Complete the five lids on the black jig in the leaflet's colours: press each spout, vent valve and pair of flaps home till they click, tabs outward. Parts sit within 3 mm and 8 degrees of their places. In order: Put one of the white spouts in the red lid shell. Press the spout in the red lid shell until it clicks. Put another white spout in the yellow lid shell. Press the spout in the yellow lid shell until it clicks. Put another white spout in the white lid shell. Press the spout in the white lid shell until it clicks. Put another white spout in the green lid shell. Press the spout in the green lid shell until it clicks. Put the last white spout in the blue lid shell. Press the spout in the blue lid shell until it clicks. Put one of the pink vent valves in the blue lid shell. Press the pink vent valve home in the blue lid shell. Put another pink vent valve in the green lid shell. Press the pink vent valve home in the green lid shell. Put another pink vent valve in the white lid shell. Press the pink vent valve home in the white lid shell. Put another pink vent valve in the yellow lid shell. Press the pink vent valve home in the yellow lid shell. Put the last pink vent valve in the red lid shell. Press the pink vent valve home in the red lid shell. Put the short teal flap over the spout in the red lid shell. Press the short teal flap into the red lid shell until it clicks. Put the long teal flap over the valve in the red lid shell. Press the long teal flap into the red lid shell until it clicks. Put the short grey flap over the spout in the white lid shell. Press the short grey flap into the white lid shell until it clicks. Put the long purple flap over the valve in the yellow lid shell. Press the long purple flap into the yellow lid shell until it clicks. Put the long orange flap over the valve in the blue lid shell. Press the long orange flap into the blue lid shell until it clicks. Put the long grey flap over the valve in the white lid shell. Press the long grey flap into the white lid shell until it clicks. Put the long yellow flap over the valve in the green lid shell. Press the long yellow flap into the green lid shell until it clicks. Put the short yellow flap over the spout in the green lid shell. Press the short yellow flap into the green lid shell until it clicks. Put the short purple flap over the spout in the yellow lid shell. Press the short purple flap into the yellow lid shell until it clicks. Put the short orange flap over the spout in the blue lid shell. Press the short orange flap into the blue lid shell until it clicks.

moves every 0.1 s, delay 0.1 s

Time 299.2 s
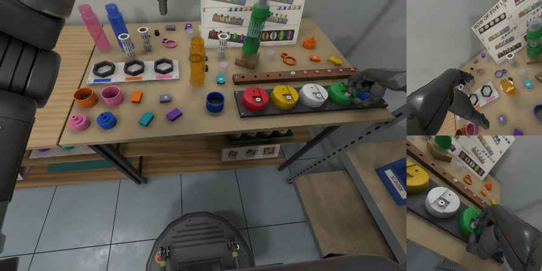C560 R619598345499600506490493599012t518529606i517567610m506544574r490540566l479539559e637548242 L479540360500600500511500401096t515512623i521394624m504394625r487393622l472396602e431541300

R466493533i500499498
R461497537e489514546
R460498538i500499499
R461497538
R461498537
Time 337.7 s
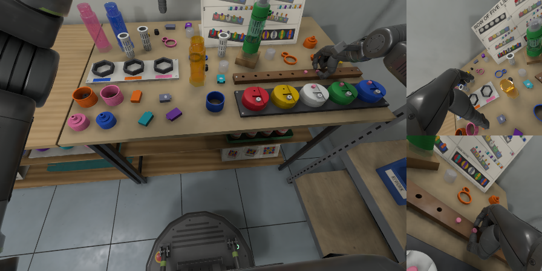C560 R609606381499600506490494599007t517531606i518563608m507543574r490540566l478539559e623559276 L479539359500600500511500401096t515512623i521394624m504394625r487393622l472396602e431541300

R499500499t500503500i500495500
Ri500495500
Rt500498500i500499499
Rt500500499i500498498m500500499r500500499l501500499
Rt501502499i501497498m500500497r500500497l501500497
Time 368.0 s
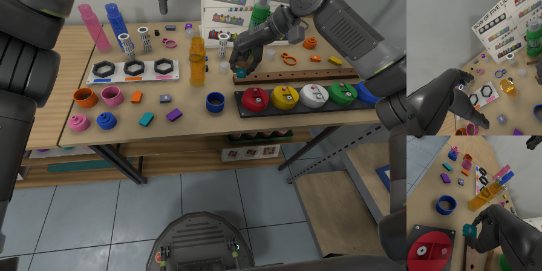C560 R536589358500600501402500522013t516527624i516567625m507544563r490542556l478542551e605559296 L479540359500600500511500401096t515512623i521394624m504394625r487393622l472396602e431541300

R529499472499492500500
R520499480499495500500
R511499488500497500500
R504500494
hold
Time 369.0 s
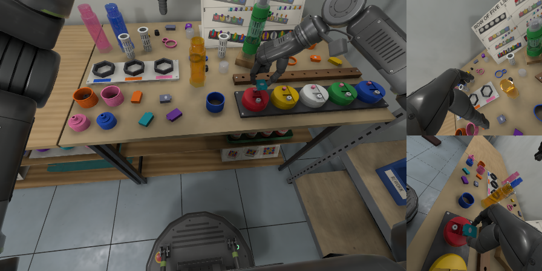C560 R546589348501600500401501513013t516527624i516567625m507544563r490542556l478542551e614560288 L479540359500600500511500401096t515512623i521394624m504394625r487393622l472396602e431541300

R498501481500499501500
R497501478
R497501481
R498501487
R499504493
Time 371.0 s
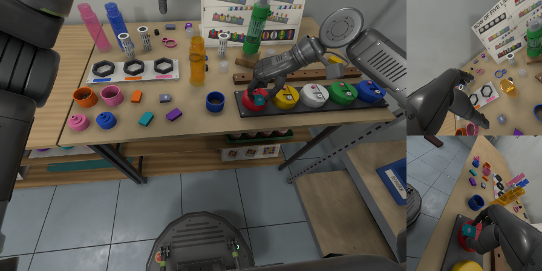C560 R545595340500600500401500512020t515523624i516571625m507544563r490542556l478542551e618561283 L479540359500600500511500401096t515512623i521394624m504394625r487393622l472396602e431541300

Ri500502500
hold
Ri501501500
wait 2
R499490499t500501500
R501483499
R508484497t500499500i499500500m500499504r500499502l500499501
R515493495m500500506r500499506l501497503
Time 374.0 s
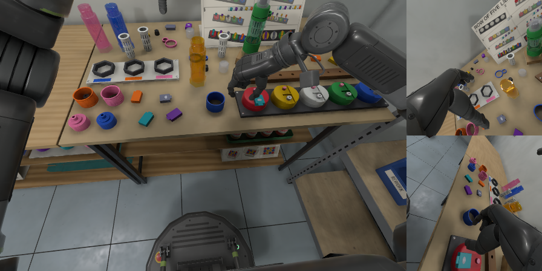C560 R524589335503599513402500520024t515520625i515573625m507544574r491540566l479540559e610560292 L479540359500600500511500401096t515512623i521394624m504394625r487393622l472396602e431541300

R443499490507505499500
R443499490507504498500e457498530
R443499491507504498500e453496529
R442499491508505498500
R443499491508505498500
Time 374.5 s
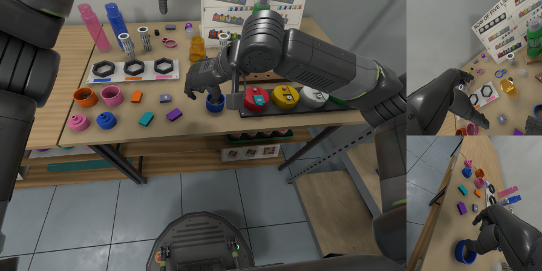C560 R495589331507597524404500528024t515520625i515573625m507544574r491540566l479540559e588559306 L479540359500600500511500401096t515512623i521394624m504394625r487393622l472396602e432541300

R443499491507504498500
R443500491507504498500
R444500491507505498500
R448501491507504498500e442494505
R456506492506503498500e452496501
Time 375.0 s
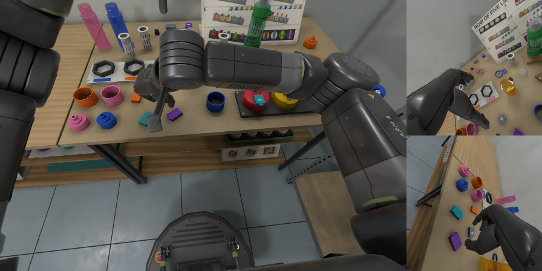C560 R467589327514593535407500536024t515520625i515573625m507544574r491540566l479540559e557557313 L479540359500600500511500401096t515512623i521394624m504394625r487393622l472396602e432541300

R470511494504502499500
R485514497502502500500
R496510499
R500505499
hold
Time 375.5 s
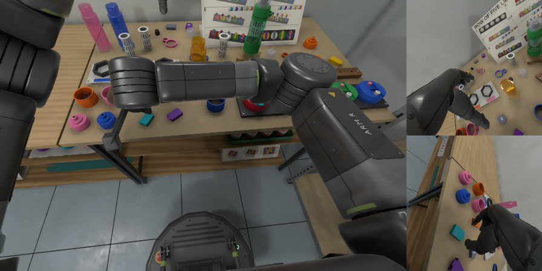C560 R456595326517591539408500539024t515520625i515573625m507544574r491540566l479540559e548559312 L479540359500600500511500401096t515512623i521394624m504394625r487393622l472396602e432541300

hold
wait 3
R502499500
hold
hold
hold
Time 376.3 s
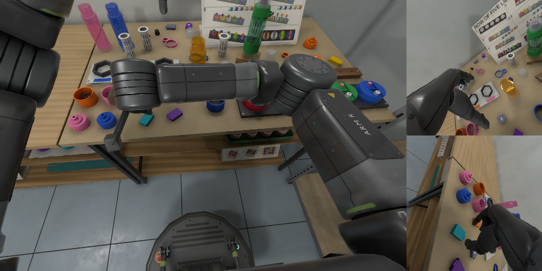C560 R457595326516591539408500539024t515520625i515573625m507544574r491540566l479540559e548559312 L479540359500600500511500401096t515512623i521394624m504394625r487393622l472396602e432541300

R502505499501500500500
R503511499
R504518499
R504521499
R503519499
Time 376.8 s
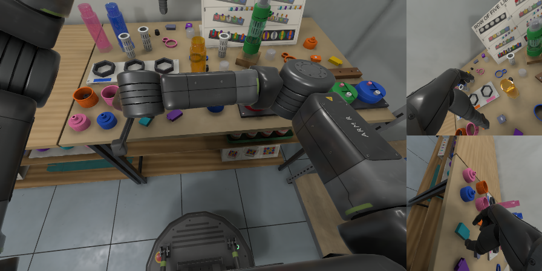C560 R458602326516590539408500539024t515520625i515573625m507544574r491540566l479540559e550563312 L479540359500600500511500401096t515512623i521394624m504394625r487393622l472396602e432541300

R501513499
R500506499
hold
hold
Rt500504499i500498500
Rt500506499i500496500
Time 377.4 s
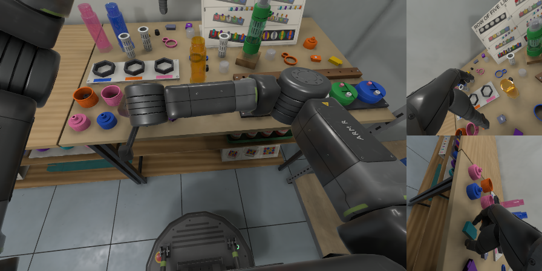C560 R458606326516590539408500539023t515521625i515573625m507544574r491540566l479540559e550565312 L479540359500600500511500401096t515512623i521394624m504394625r487393622l472396602e432541300

Rt500505500
Rt500503500i500496500
Rt500503500i500496500
Rt500504500
Ri500496500
Rt500502499i500497499
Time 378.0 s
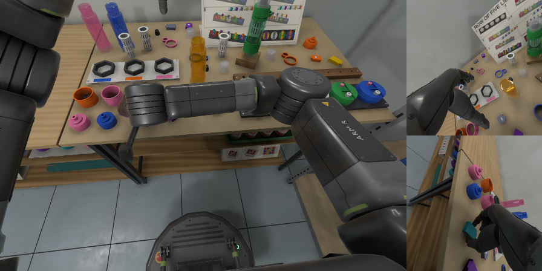C560 R458606326516590539408500539014t515527625i515568625m507544574r491540566l479540559e550565312 L479540359500600500511500401096t515512623i521394624m504394625r487393622l472396602e432541300

Rt501507498i501492498m500500498r499500498l500500499
Rt501513496i502487496m500500497r500500497l501500497
Rm500500497r500500497
Rt501513497m500500497r500500497l501501498
Ri501488497m500500497r500500497l500500498
Rm500500497r500500497l500500498
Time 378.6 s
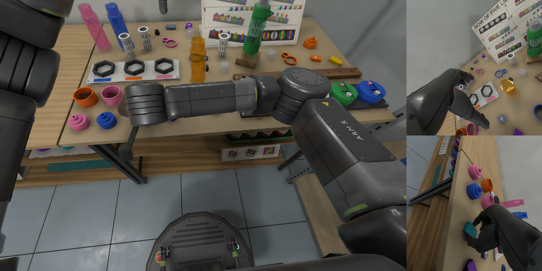C560 R458606326516590539408500539012t515528624i516566625m507544570r490540562l479540556e550565312 L479540359500600500511500401096t515512623i521394624m504394625r487393622l472396602e432541300

Rm500500497r500500497l500500498
hold
R500495500i502487497m500500497r500501498l500501498
R500487500
R501474499m500500497r500501498l500501498e500483503
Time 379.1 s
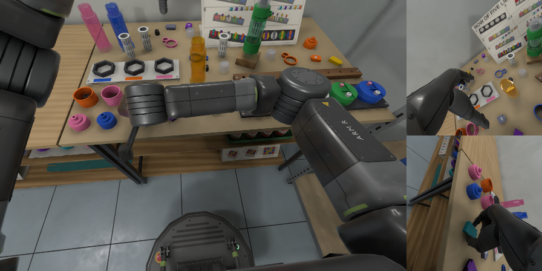C560 R458605326516590539408500539012t516528624i515566625m507544566r490541558l479541553e550564312 L479540359500600500511500401096t515512623i521394624m504394625r487393622l472396602e432541300

R502461499
R512460503500498500500
R530470509500494500500m500501499r499501499
R546484514500492500500
R554493517500491500500
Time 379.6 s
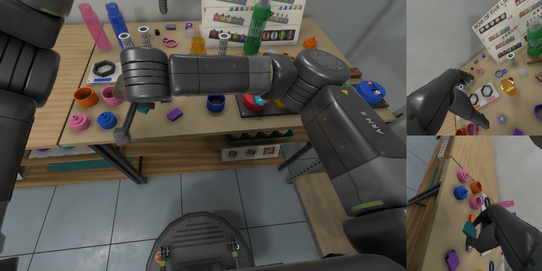C560 R468589330513590541405499533013t515528624i515566625m507545563r490542556l478541551e562556313 L479540359500600500511500401096t515512623i521394624m504394625r487393622l472396602e432541300

R555498517500491500500
R554499518500491500500e560501485
R554500518500491499500e558499481
R553499517500491499500e554499478
R553499517500491500500e550500475
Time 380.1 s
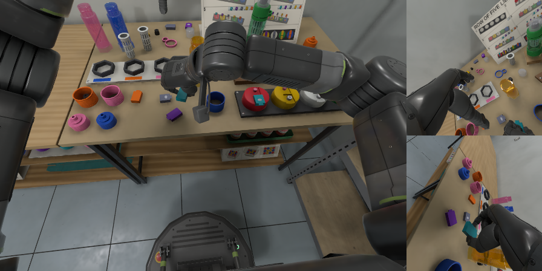C560 R492588338508590542402500519013t515528624i515566625m507545563r490542556l478541551e591557305 L479540359500600500511500401096t515512623i521394624m504394625r487393622l472396602e432541300

R553499517500491500500
R553499518500491500500
R553499517499491499500
R553500517499491499500
R552499517500491500500
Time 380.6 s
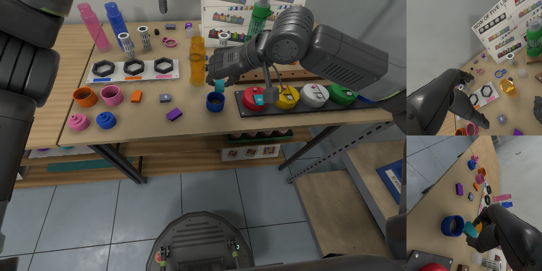C560 R519588347501591542400500503013t515528624i515566625m507545563r490542556l478541551e611557291 L479540359500600500511500401096t515512623i521394624m504394625r487393622l472396602e432541300

R549499517500491500500
R542499514500492499500
R533499511500494499500
R523499507500496499500
R513498504
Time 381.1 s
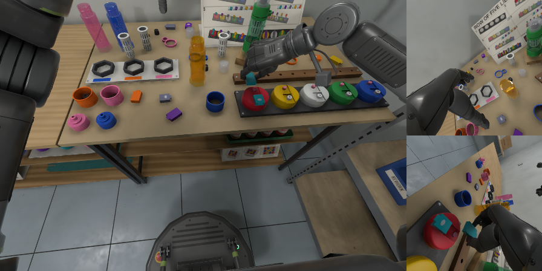C560 R541588355495591542401499490013t515528624i515566625m507545563r490542556l478541551e618558284 L479540359500600500511500401096t515512623i521394624m504394625r487393622l472396602e431541300

R505499501
hold
hold
R499499499501499500500
Re500497500
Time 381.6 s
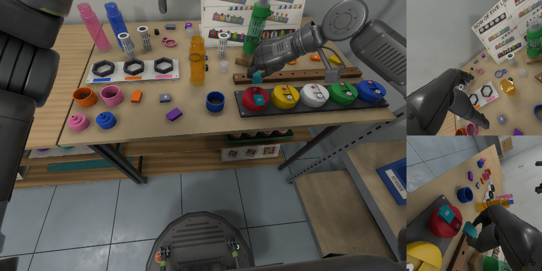C560 R543588355495591542401500488013t515528624i515566625m507545563r490542556l478541551e618558284 L479540359500600500511500401096t515512623i521394624m504394625r487393622l472396602e431541300

R499498499500500500500
R499498499
hold
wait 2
R498498499
hold
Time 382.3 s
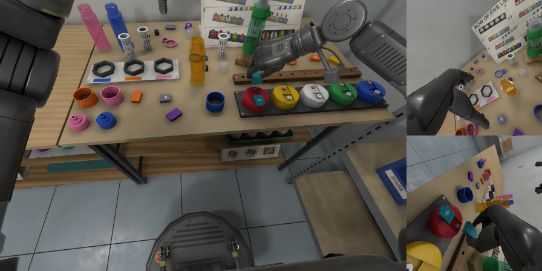C560 R543589356495591542401500488013t515528624i515566625m507545563r490542556l478541551e618558284 L479540359500600500511500401096t515512623i521394624m504394625r487393622l472396602e431541300

R498498499
hold
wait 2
R500500492
R501501486500501500500
R501502484500502500500
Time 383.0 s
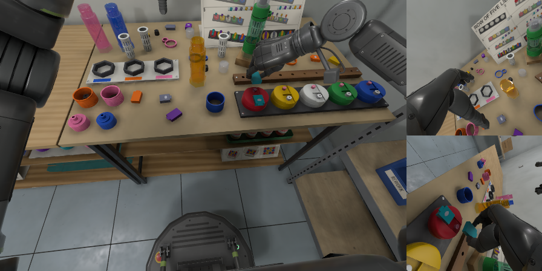C560 R543589354495591542401500488013t515528624i515566625m507545563r490542556l478541551e619558282 L479540359500600500511500401096t515512623i521394624m504394625r487393622l472396602e431541300

R501502486
R500505491
R500509496
R499511499
R499510499
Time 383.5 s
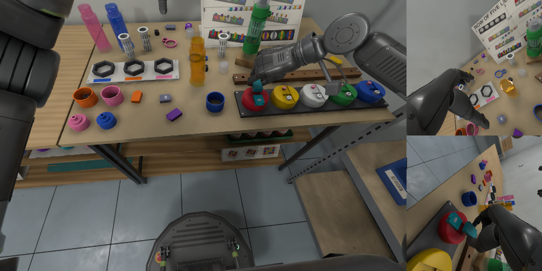C560 R543592350495591542400500490013t515528624i515566625m507545563r490542556l478541551e621559279 L479540359500600500511500401096t515512623i521394624m504394625r487393622l472396602e431541300

R499506499
R499503499
R499501498
R499500497t500509498i501490498r500501500
Rt500503499i500497499
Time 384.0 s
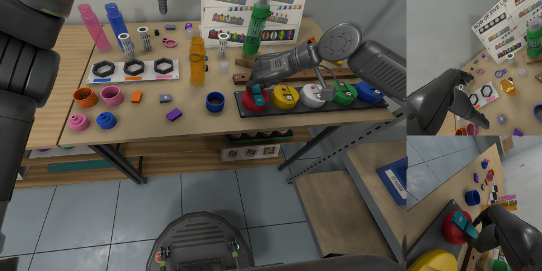C560 R543595350495591542401500490013t515528624i515566625m507545563r490542556l478541551e622559279 L479540359500600500511500401096t515512623i521394624m504394625r487393622l472396602e431541300

R499499498t501500500i500501500r500499500
Rt501499500r500499500
Rt501498500i501502500
Rt501498500i501502500
Rt500494500i500505500m500499502r500500501l500499501
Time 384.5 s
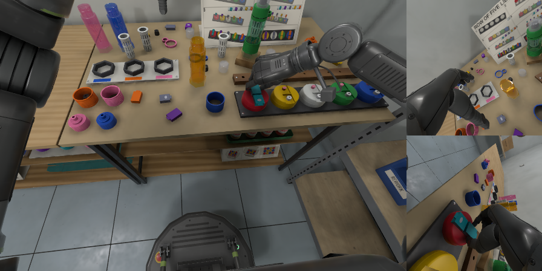C560 R543595349495591542401500490016t515525624i516569625m507545563r490542556l478541551e622559279 L479540359500600500511500401096t515512623i521394624m504394625r487393622l472396602e431541300

Rt500494500i499506500m500499506r500498503l500499504
Rt500494500i499506500m500498507r500499506l500499503
Rt500497500i499504500m500499507r500499504l501499506
Ri500501500m499500505r500500503l501499504
Rt500501500i500499500m499501504r500500505l501499504
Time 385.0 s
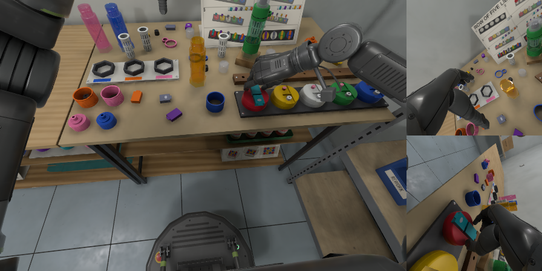C560 R543595349495591542401500490025t515519624i515576625m507543572r490540562l479539558e622559279 L479540359500600500511500401096t515512623i521394624m504394625r487393622l472396602e431541300

Rt501507499i501494499m500501501r500500503l500500501
Rt501512498i501488498m500500497r500501499l500501498
Rt501514498i501487498r500500497l501500497
Rt500495501i500504501m500500502r500500502l500500501
R499498499t499491502i499507502m500500502r500500502l500500502
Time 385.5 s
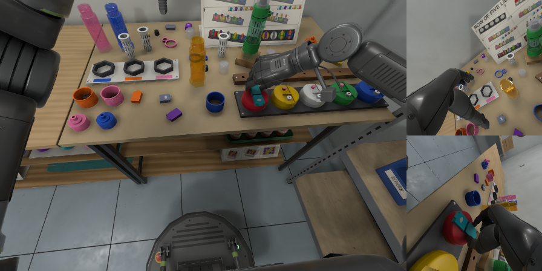C560 R543595349495591542401500490014t515527623i516568625m506543571r490540563l479539557e622559279 L479540359500600500511500401096t515512623i521394624m504394625r487393622l472396602e431541300

R500491499t499491501i499507501m500500502r500500502l500500502
R501484499i499504500m500500502r500500501
R507484500t501500500i500501500
R514492500i500499500l500500501
R517499500i500498500
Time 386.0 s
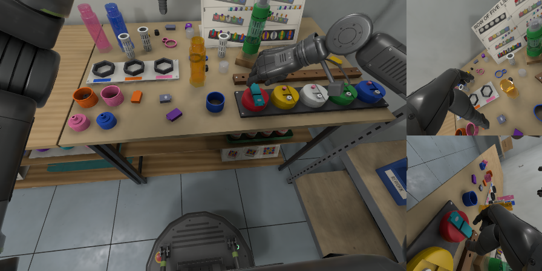C560 R546591350495591542401500490025t515519624i515575626m506543574r490540566l479539559e623558278 L479540359500600500511500401096t515512623i521394624m504394625r487393622l472396602e431541300

R514502500t500501500
R508504500
R502507500
R499509499
R499509499
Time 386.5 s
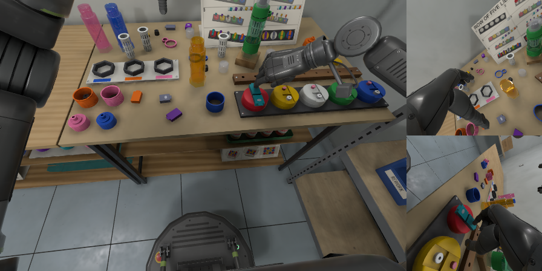C560 R550593350495590542401499490023t515520625i515573625m506543574r490540566l478539560e624559276 L479540359500600500511500401096t515512623i521394624m504394625r487393622l472396602e431541300

hold
R500507499i501501500
hold
hold
Ri502501501
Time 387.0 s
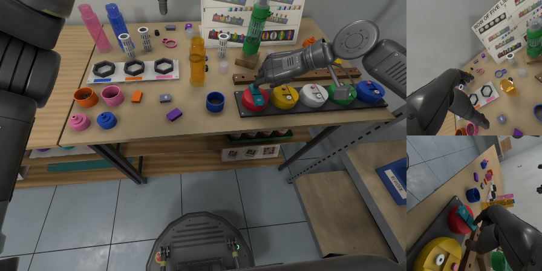C560 R550594350494590543401498490023t515520624i514573624m506543574r490540566l478539560e624559276 L479540360500600500511500401096t515512623i521394624m504394625r487393622l472396602e432541300

R500503499 L496498498
R500496499 L488498498e486496497
R493491498498503498500i502501501e497493506 L476499497e473493494
R480487497497510498500 L462498495e459489488
R466487495496517499500i499500500 L455498493e454487484
R455492494494522500500i499499500 L454498493e455488481
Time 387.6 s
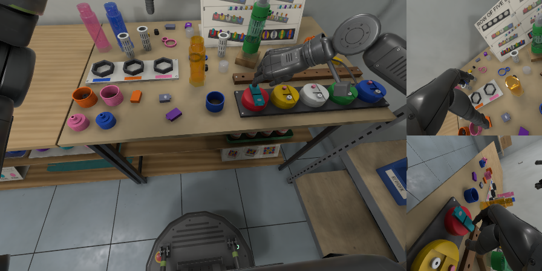C560 R546590349499592540400500499024t515520624i516574626m506543575r490540566l478539560e621556279 L468540358499600500511500401096t515512623i521394624m504394625r487393622l472396602e416537295

R451497495492525501500 L463499495e469495486
R450498495492527502500 L475498497
R451499495492527503500 L486500498
R451498495493527504500
R451498494493527504500 L498499498
